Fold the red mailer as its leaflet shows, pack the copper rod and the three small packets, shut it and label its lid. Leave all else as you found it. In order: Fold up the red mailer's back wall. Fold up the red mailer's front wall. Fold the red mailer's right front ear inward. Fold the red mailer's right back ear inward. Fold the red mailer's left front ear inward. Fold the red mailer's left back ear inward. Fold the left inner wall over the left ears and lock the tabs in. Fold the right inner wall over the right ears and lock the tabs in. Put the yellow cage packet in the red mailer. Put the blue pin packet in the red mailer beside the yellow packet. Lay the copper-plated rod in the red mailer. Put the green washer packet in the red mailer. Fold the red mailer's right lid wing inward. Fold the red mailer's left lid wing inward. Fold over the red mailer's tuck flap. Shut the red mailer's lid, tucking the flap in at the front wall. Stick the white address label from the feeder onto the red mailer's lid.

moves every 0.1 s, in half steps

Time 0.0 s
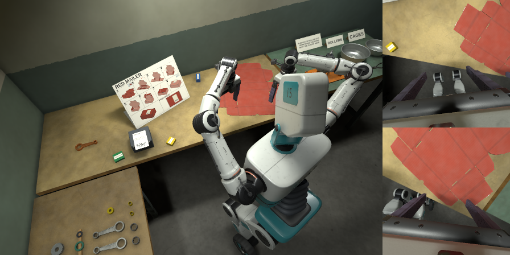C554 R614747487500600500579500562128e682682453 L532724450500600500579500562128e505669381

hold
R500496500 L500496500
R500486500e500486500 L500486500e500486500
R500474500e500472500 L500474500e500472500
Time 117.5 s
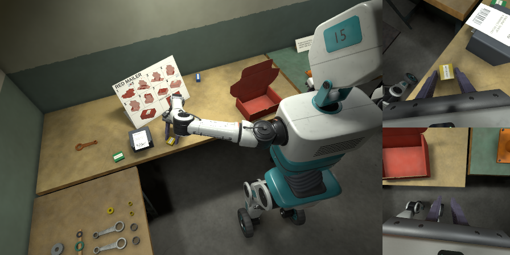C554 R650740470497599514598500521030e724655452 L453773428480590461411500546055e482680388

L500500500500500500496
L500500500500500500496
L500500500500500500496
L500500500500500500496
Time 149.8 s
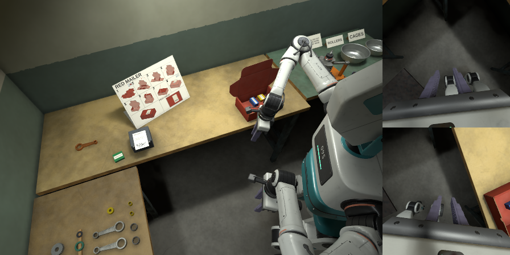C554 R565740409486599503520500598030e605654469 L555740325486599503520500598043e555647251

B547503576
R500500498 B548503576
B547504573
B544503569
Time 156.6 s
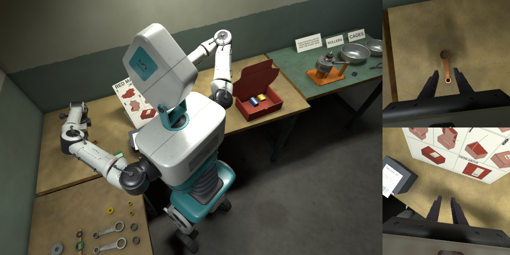C554 R458740463489599509567500575030e529655491 L327763428477597492468500595049e373677368

L478544494
L488544497502500499500
L493534498
L496522498
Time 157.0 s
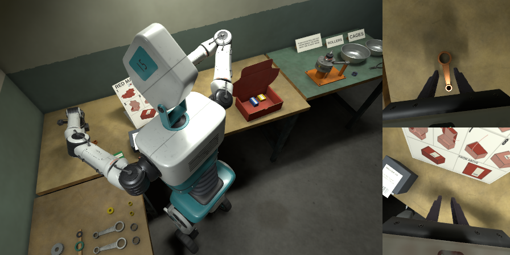C554 R458740463489599509567500575030e529655491 L324772427481598493468500595049e374685370

L497510500
hold
hold
L501500502500500500496
hold
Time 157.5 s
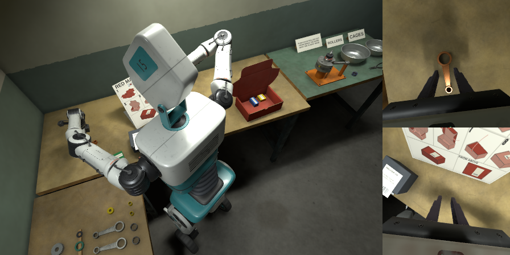C554 R458740463490599509567500575030e529655491 L324773427480598493468500595049e375686370

hold
L500500500500500500496
hold
L500500500500500500496
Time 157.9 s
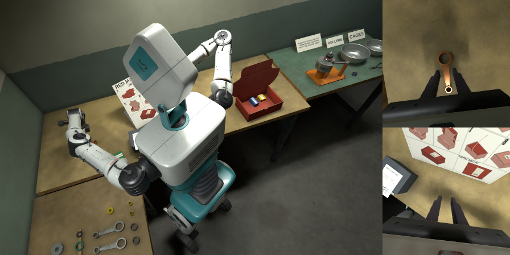C554 R458740463490599509567500575030e529655491 L324773427480598493468500595041e375686370

hold
L500500500500500500496
hold
L500500500500500500496
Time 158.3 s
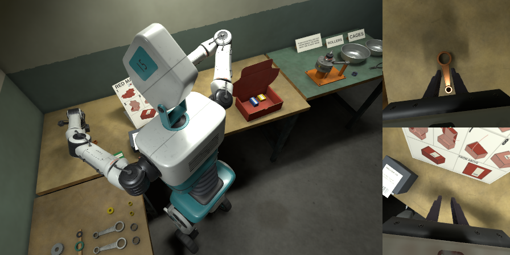C554 R458740463490599509567500575030e529655491 L324774427480598493468500595033e375686370

hold
L500500500500500500496
hold
L500500500500500500496
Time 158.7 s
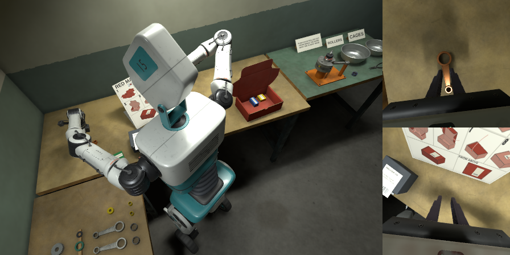C554 R458740463490599509567500575030e529655491 L324774427480598493468500595025e375686370

hold
L499500498500500500496
hold
L500500500500500500496
L500500500
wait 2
L500488500
L503474500
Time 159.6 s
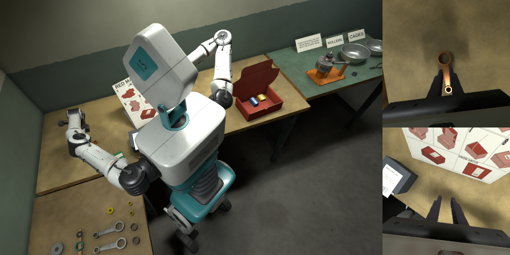C554 R458740463490599509567500575030e529655491 L324773427480598493468500595021e375685370

L504454502
L507436502
L510420500500502500500
L520418493500506500500e487436470
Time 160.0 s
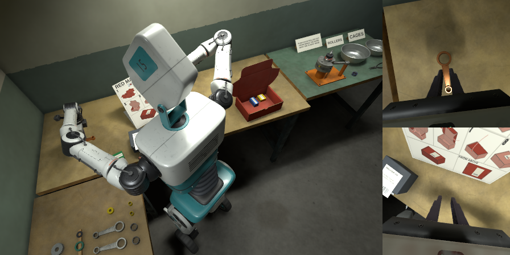C554 R458740463490599509567500575030e529655491 L325760427480598494469500595021e372677366

L539436478500516500500e479436446
L558456464499528498500e477442425
L571472452499536498500e478450414
L579480446499540498500e484456415
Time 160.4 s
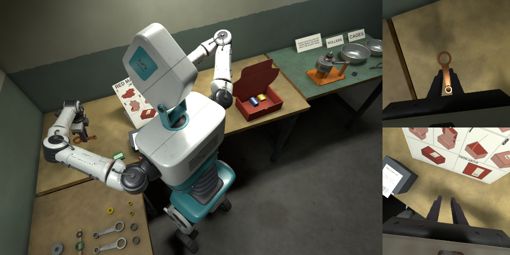C554 R458740463490599509567500575030e529655491 L336749420479598498487499599021e368664351

L584484445499542498500
L584484445499542498500
L585484447499542498500
L586482445499542498500
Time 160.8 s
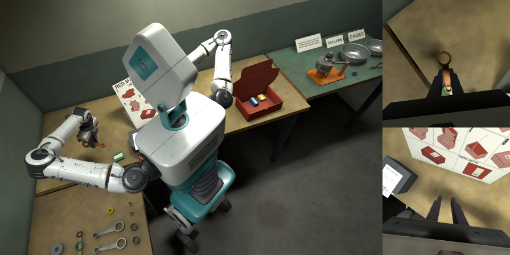C554 R458740463490599509567500575030e528655492 L355746408479598505519499598021e366658333

L585482444499542498500
L584484445497544500500e506488438
L584484445497544500500e510490443
L584484445499542498500e511496444
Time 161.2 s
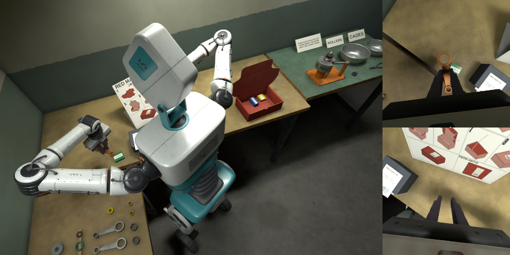C554 R458740463490599509567500575030e529655491 L371743397481598510545500589021e367655319

L574486452499536498500
L557488462499528498500
L533494480499518498500
L512498493
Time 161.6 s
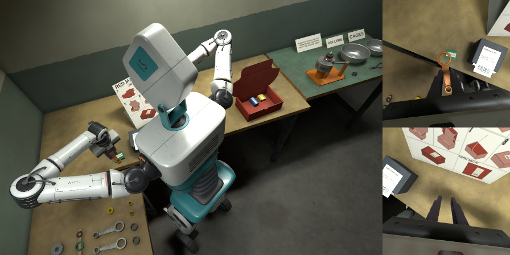C554 R458740463489599509567500575030e529655491 L386740388484598514566500575021e369656310

hold
hold
hold
B500500505
B500500515
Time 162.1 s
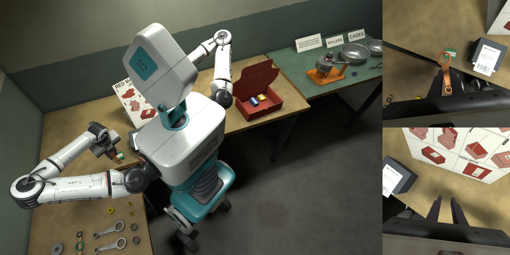C554 R457740463490599509567500575030e528655492 L386740387485598514567500574021e369656310

B500500526
R499500498 L499498498 B500500537
B500500547
B500500556
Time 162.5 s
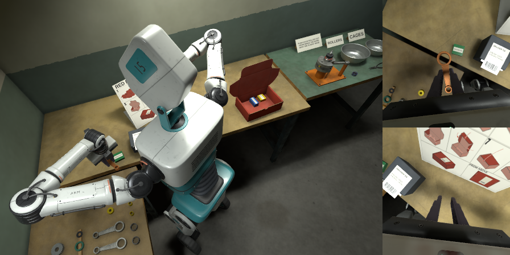C554 R447740458489599508558500581030e514655495 L384740376483598512558500581021e376656297

B500500563
L499500498 B500500569
R497500499 B500500573
B500500576
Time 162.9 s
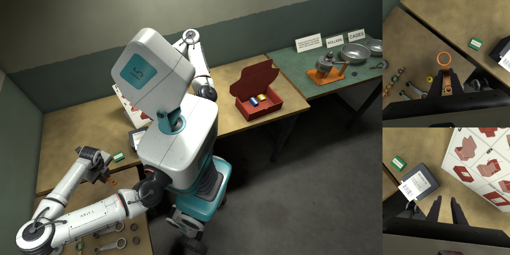C554 R428740447487599506540500592030e487655497 L384740354481598509540500592021e392656275

L502498499 B500500578
B500500578
B500500575
B500500571
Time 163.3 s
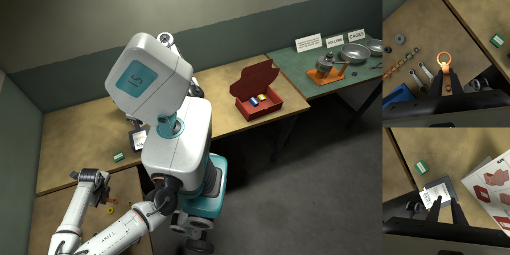C554 R413740433486599503520500598030e456654492 L389740332480598505520500598021e416656254

B500500566
B500500559
B500500551
R502500502 L498498502 B500500542
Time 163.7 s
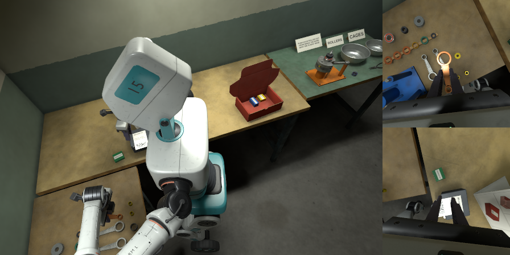C554 R401740417486599500501500600030e433654484 L397740313479598501501499600021e438656243

B500500531
B500500520
B500500509
R500500502 L500498502
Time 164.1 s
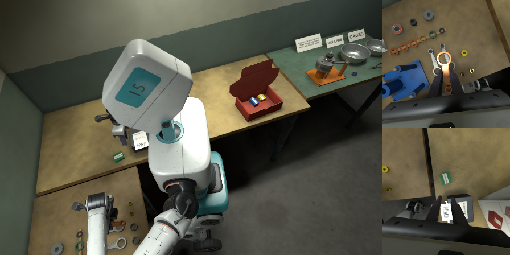C554 R397740409486599499492500600030e425655480 L402740305479598499492500600021e446656240

hold
hold
hold
R479508494501486496500
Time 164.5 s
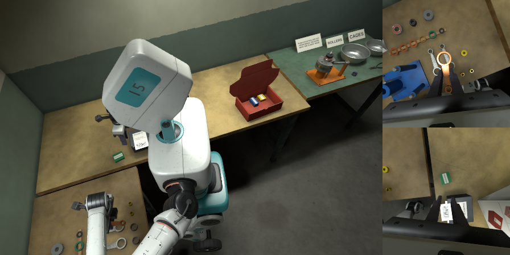C554 R397740409486599499492500600030e425655480 L402740306479598499492500600021e446656240

R453520488502470490500
R434528481504458487500
R424534479505452485540
R434540483504458488540
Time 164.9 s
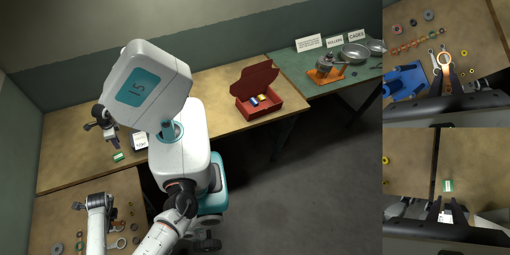C554 R386744406494600499469499595030e416658473 L402740306479598499492500600021e446656240

R453544488503468492540
R475542494501482496540e478514476
R492534499500494500540
R500520502500498502524
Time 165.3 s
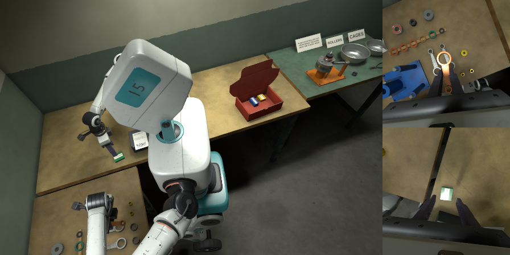C554 R377754404501600500451500587065e410662467 L402740306479598499492500600021e446656240

R500508500
R500502500
hold
hold
hold
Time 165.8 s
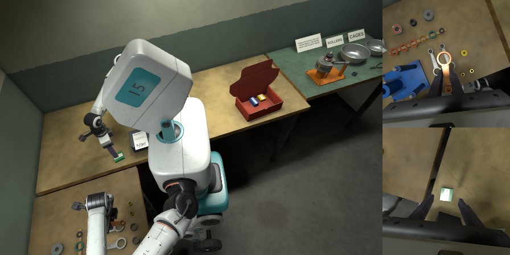C554 R377755404500600500450500587079e410662467 L402740306479598499492500600021e446656240

R500518500
R500538502500502500500
R502552502
R502556500
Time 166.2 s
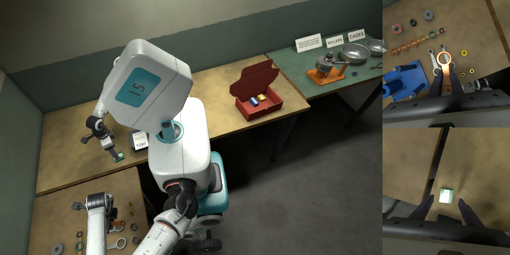C554 R377763404500600500451500587079e409665466 L402740306479598499492500600021e446656240

R500554500
R500548500
R500536500
R500522500
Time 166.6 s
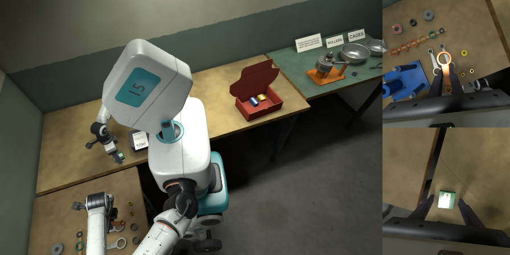C554 R378772404500600500451500587079e407671464 L402740306479598499492500600021e446656240

R500510500
hold
R500500500
R500500500500500500496
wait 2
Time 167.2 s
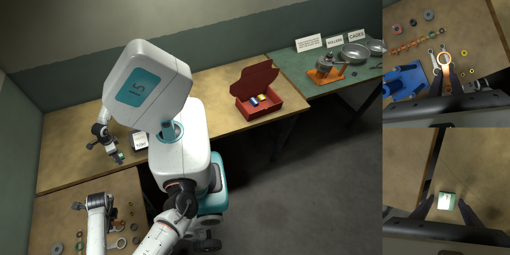C554 R378774404500600500451500587079e407672464 L402740306479598499492500600021e446656240

hold
R500500500500500500496
R500500500500500500496
R500500500500500500496
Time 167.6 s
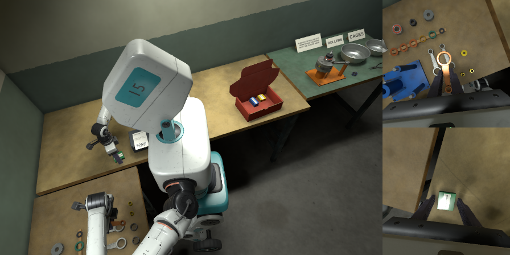C554 R378774404500600500451500587071e407672464 L402740306479598499492500600021e446656240

R500500500500500500496
R500498500500500500496
R500498500500500500496
R500500500500500500496
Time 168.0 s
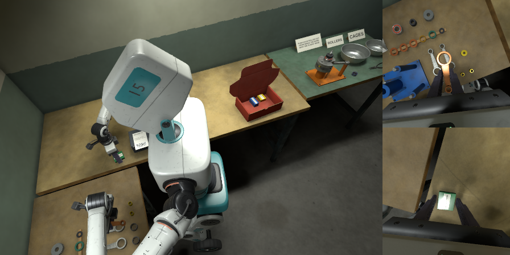C554 R377774404500600500451500587063e407672464 L402740306479598499492500600021e446656240

R500500500500500500496
R500500500500500500496
R500500500500500500496
R500500500500500500496
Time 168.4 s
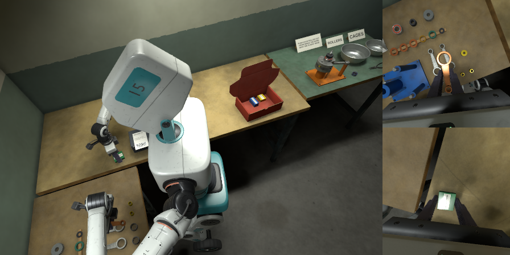C554 R377774404500600500451500587055e407672464 L402740306479598499492500600021e446656240

R500500500500500500496
R500500500500500500496
hold
R500500500500500500496
hold
R500500500500500500505
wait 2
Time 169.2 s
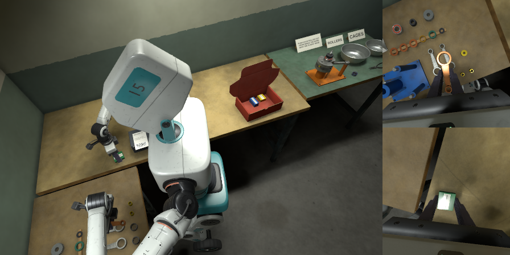C554 R377774404500600500451500587050e407672464 L402740306479598499492500600021e446656240

R502488500
R502474500
R500456500e509472508
R500440500e510464504
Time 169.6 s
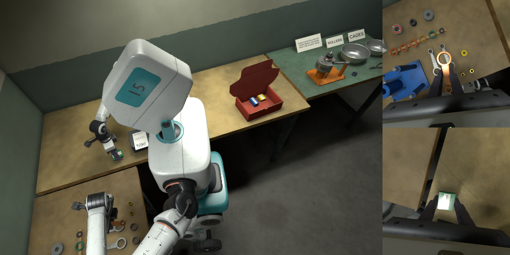C554 R377767404500600500451500587050e408668465 L402740306479598499492500600021e446656240

R506422501500502500500
R516414503500508500500
R540424503500520498500
R564438505502530498500
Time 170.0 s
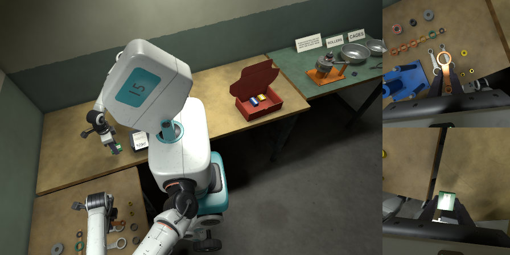C554 R384750405500600500460500592050e413660469 L402740306479598499492500600021e446656240

R582450506500538500500
R588456507500542500500e538470529
R578464507500538498500e531472519
R562472504501530496500
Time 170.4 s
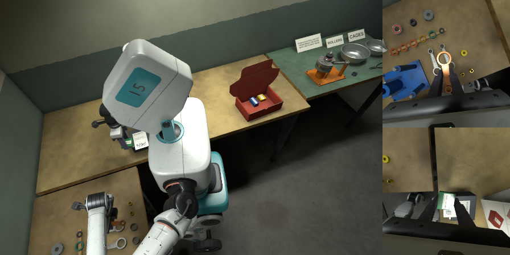C554 R401741406499600500488500599050e420654475 L402740306479598499492500600021e446656240

R536484502500516498500
hold
hold
R498502500500500498500
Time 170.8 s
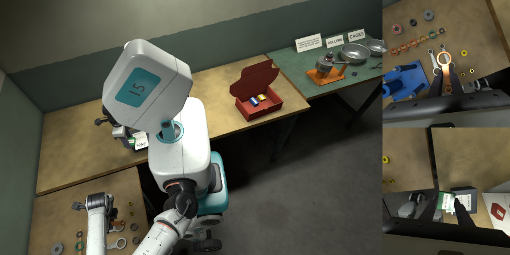C554 R404740406500600500492500600050e422653477 L402740306479598499492500600021e446656240

hold
hold
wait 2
B499500499
B494500496
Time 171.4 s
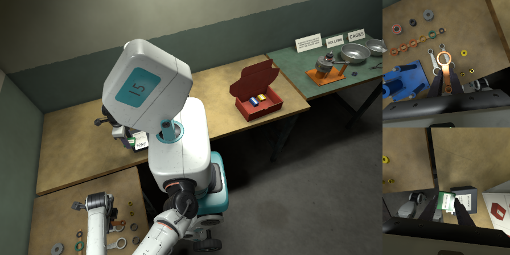C554 R404740406500600501493499600050e422653476 L402740306480598499493500600021e446656240

B487500493
B480500489
B474500485
B468501481
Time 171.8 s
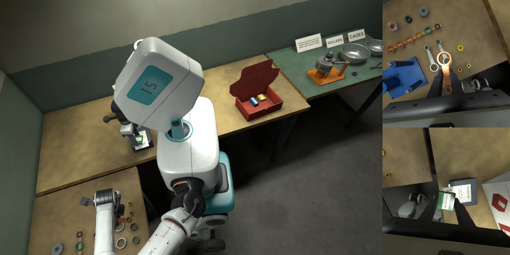C554 R413740410500600501496499600050e434653479 L408740309480598499496500600021e450656242

B462501477
B457501474
B452501472
L500498502 B447502469
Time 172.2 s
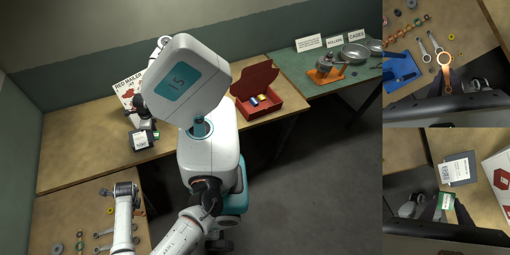C554 R439740417500600500504500600050e461653484 L424740317480598501505500600021e459656246

R502498500 B442502466
B438502464
B435502462
B433502460
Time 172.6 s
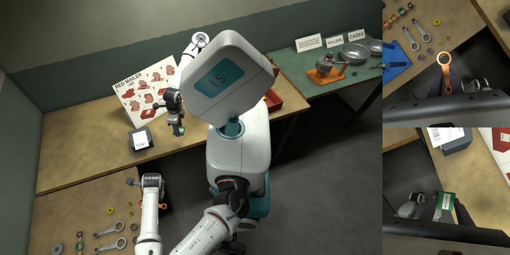C554 R473740423500600500516500599050e501653487 L447740326480598503516500599021e473656251

B431503459
B429503458
R502500500 B428503458
B428503458
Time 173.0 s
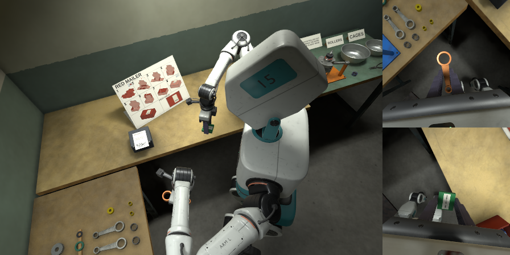C554 R512740425500600500528500596050e548653485 L474740332480598506528500596021e489656255

B429503458
B429503458
B431502459
B433502460
